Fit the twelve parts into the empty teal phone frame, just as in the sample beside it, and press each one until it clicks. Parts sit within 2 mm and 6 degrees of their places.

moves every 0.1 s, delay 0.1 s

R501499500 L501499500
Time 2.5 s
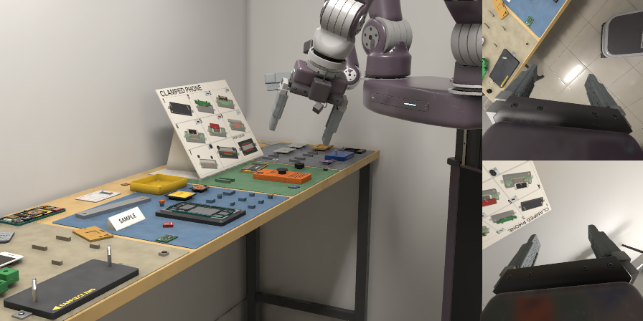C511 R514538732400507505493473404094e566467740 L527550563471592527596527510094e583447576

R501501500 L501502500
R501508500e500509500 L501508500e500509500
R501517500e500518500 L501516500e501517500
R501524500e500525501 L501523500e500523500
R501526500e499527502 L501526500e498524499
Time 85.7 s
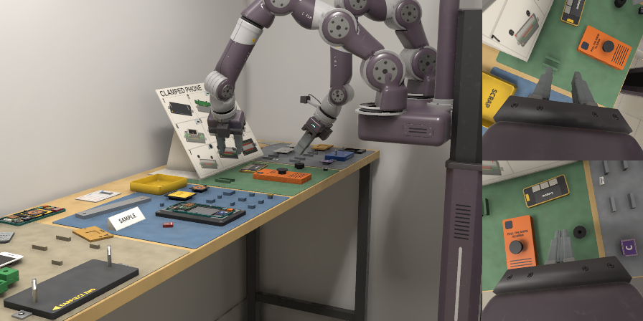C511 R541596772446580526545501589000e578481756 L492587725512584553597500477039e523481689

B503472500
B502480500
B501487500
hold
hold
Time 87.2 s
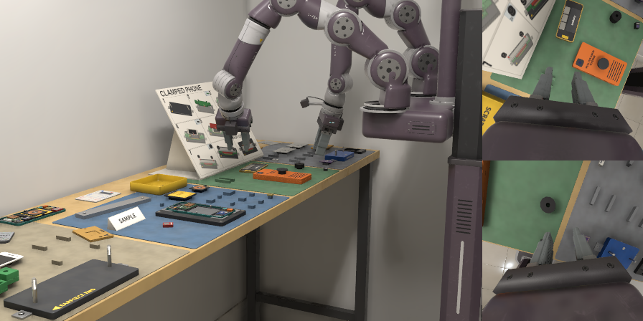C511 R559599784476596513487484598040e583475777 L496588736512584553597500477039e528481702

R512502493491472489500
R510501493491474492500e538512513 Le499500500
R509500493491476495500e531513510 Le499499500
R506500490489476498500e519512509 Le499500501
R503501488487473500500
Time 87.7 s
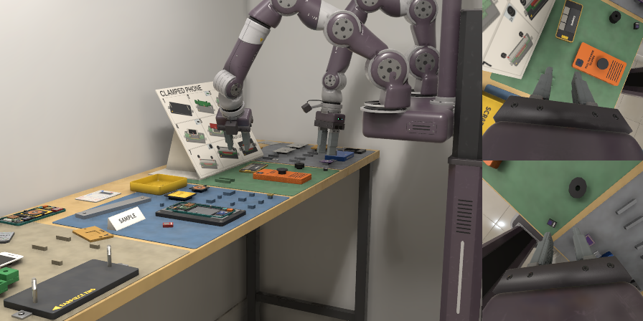C511 R564600780492599488439504579040e596479785 L496587736512584553597500477039e528481702

R502501487486471503500
R501500487485471506500
R500500488485471509500
R498501488485472512500e498516511
R497503490486475513500
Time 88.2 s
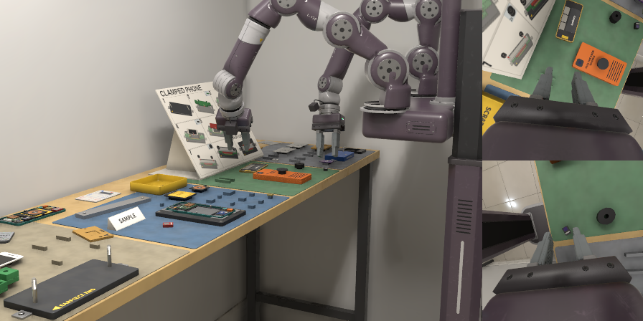C511 R564600774495593463409511541040e600486789 L496588736512584553597500477039e528481702

R497507492488479513500e491516511
R498508494491485510500
R500505497495492506500
hold
hold
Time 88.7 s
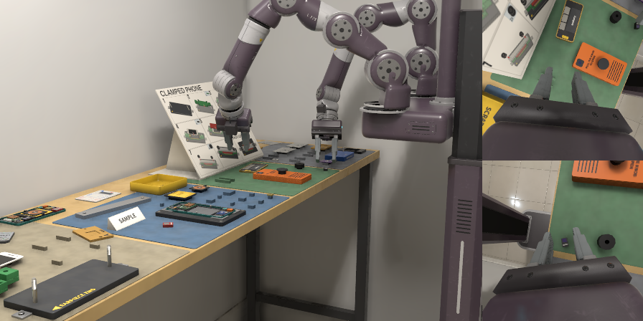C511 R563603770493584446401500513040e597493793 L496588736512584553597500477039e528481702

hold
R501505501
R501510501501499500500
R501513502501498500500
R501512502500498500486
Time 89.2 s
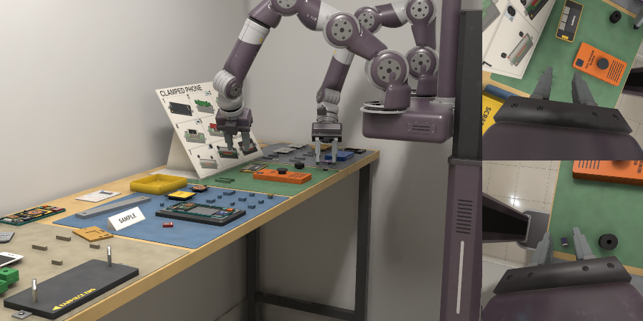C511 R563606771494585447401500512040e596495794 L496588736512584553597500477039e528481702

R502510501500499500500
R502506500
R501503500
hold
hold
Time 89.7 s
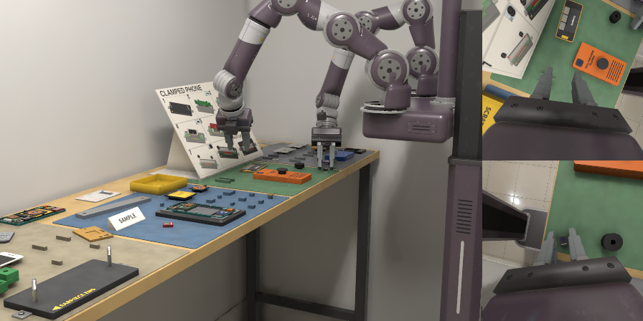C511 R563610771494584447401500511026e594498795 L496587736512584553597500477039e528481702

hold
R501499500
R501497500
R501496500
hold
hold
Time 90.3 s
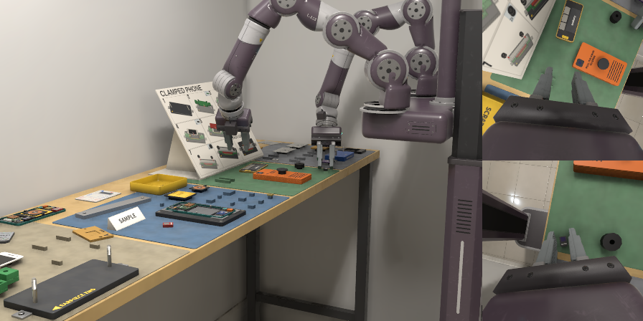C511 R563609771494585447401500511026e595497794 L496588736512584553597500477039e528481702

hold
R501499500500500500484
hold
hold
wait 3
R501490500
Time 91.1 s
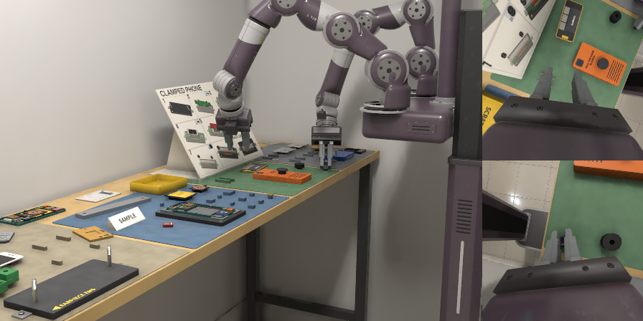C511 R563609771494585447401500511013e595497794 L496588736512584553597500477039e528481702

R501480500
R501470500
R501467500
R501476500
hold
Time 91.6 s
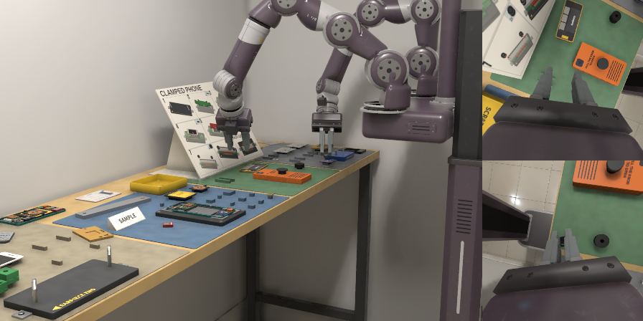C511 R563597771494585447401500511013e599489793 L496588736512584553597500477039e528481702

hold
hold
hold
R502499500
B500501500
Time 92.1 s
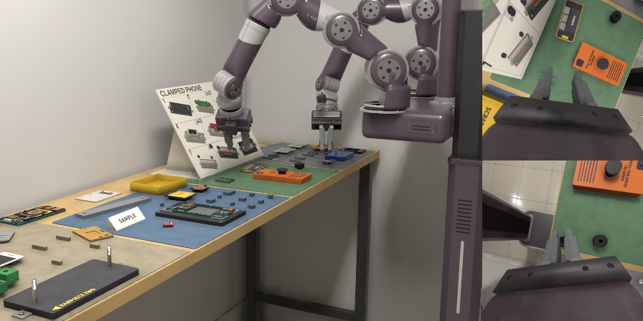C511 R563596771494585447401500511013e599487793 L496588736512584553597500477039e528481702

B501507500
B502515500
B503524500
B504533500
B505541500
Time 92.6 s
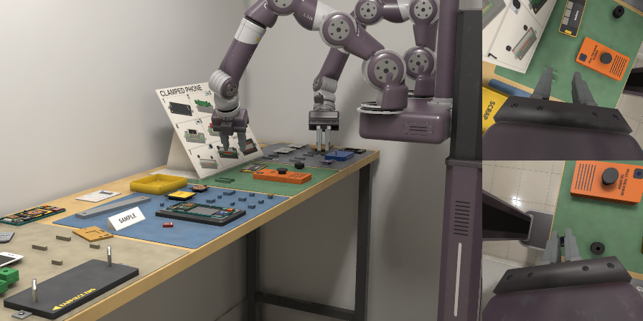C511 R559596766494584447401500511013e596487788 L492587730512584553597500477039e525481697

B505547500
B506553500
B507558500
B507563500
B507567500
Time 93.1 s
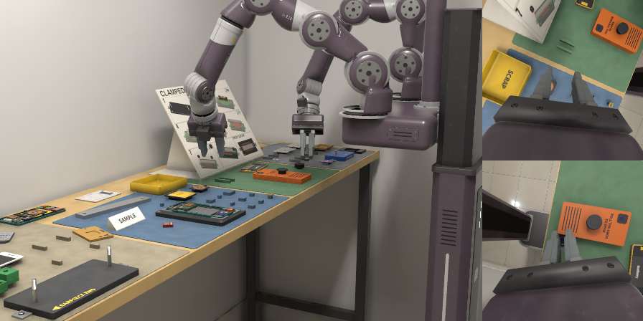C511 R544596743494585447401500511013e582487767 L477587707512584553597500477039e510481676

B508570500
B509573500
B509574500
B508573500
B508572500
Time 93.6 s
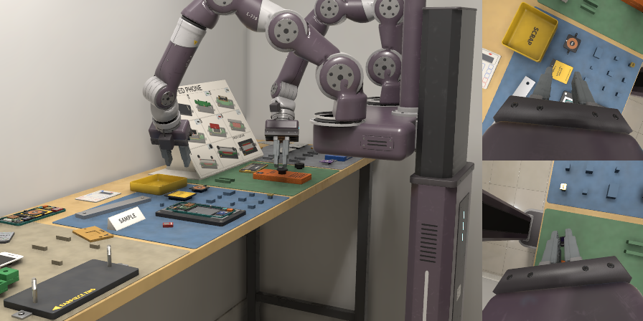C511 R523596711495585447401500511013e561487736 L455588676512584553597500477039e490481645

B508571499
B508568499
B507564500
B507559500
B506552500
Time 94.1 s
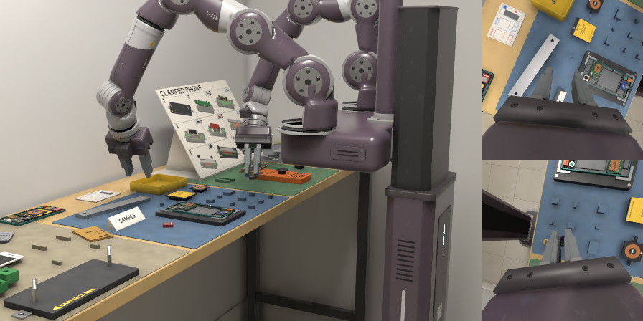C511 R501596679495585447401500511013e538487701 L434588644512584553597500477039e466481610

B506545500
B505539500
B504532500
B502524500
B501515500
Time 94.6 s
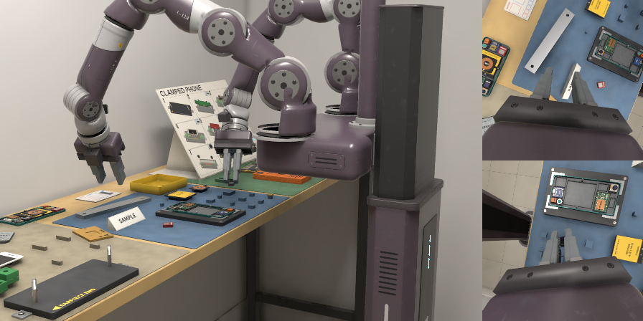C511 R491596664494585447401500511013e528487688 L424588629512584553597500477039e457481597

B501506500
hold
hold
hold
hold
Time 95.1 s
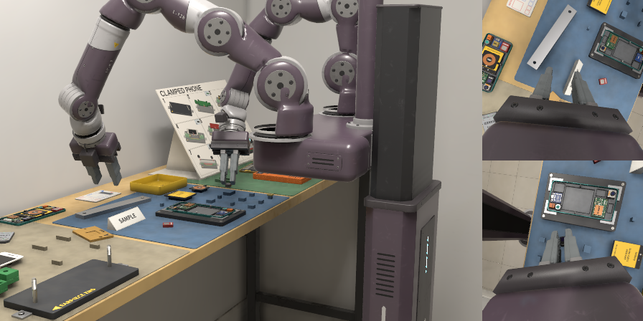C511 R490596663494584447401500511013e526487684 L423587628512584553597500477039e454481593

R493500495501503500500
R484500492502507499500
R473500491504515498500
R466500492506523498500
R465500492507529498500
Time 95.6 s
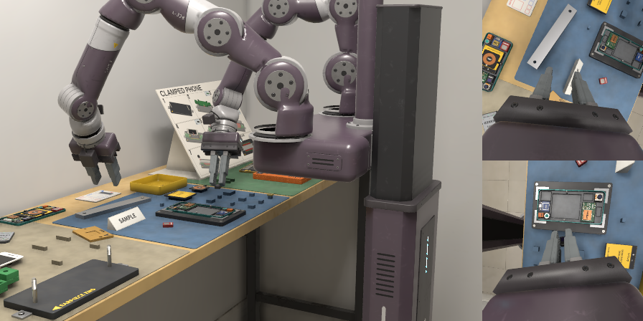C511 R481596659489587452403502526013e524487682 L422588627512584553597500477039e454481593

R467499492507531498500
R470499492506532499500
R473499492505532500500
R477499493504532501500
R480500493503532501500
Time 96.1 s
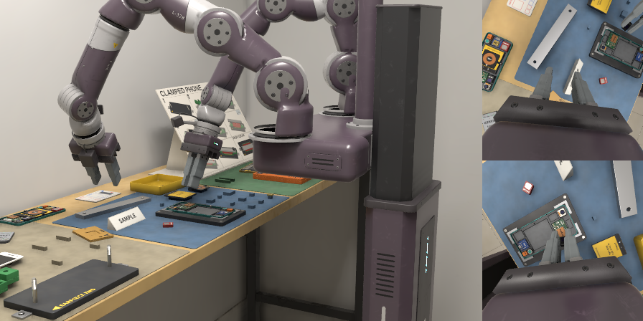C511 R465597654471592473432499573013e519485673 L422588627512584553597500477039e454481593

R484500492502532502500
R487500492501532503500
R490499492500532504500
R494500492500531504500
R498501492500530505500
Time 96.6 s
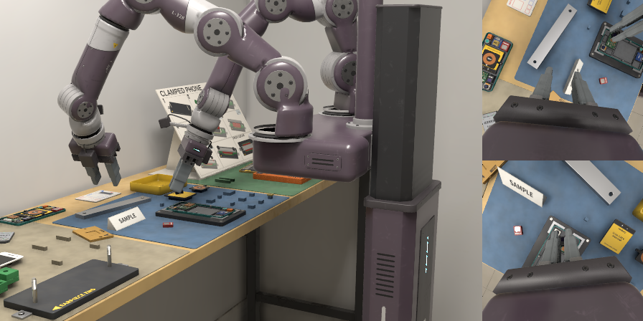C511 R457597650458591496483496598013e517486663 L422588627512584553597500477039e454481593

R500502491500530505500
R503504490499530506500
R505506491499529507500
R507510493500524506500
R507513495500517505500
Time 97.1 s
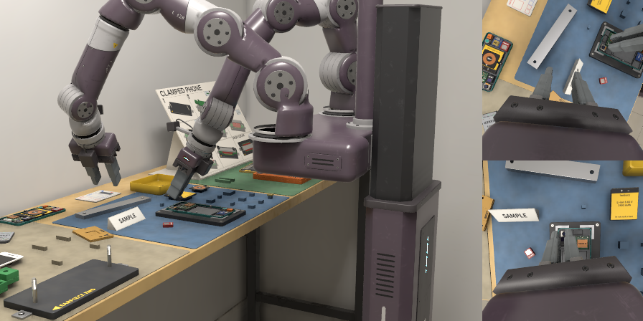C511 R458599645453586519535499594013e519491652 L422588627512584553597500477039e454481593

R505509497500509503500
hold
hold
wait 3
R501500501
hold
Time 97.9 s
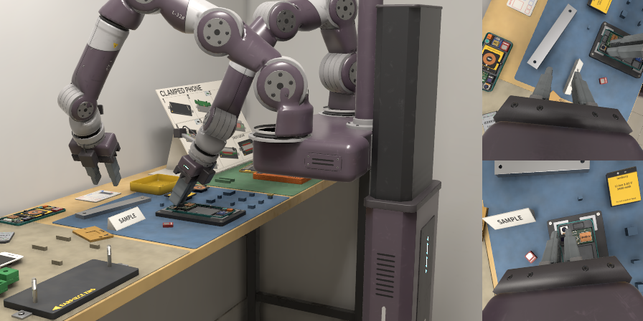C511 R459603644452584525546500589013e519496648 L422588627512584553597500477039e454481593

hold
hold
R502500501499499500500
R502502502
R502503503
R501503501
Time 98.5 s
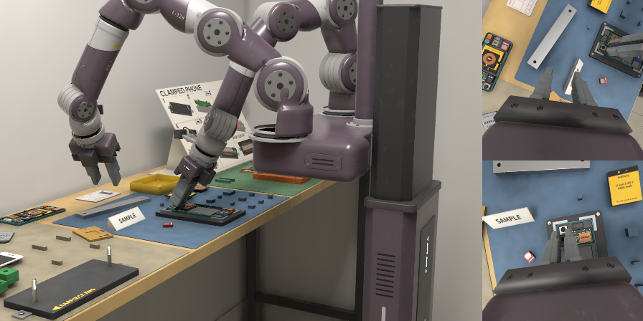C511 R459604645452585523545501589013e519496649 L422588627512584553597500477039e454481593

R501503500
R502503500
hold
hold
hold
R501499501500500500510
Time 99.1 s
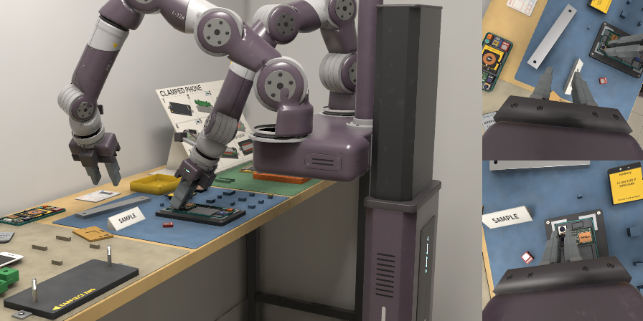C511 R459605645452585523545501589013e519498649 L422588627512584553597500477039e454481593

R501500501500500500504
R501497500
R501492500
R501491500
R501494500
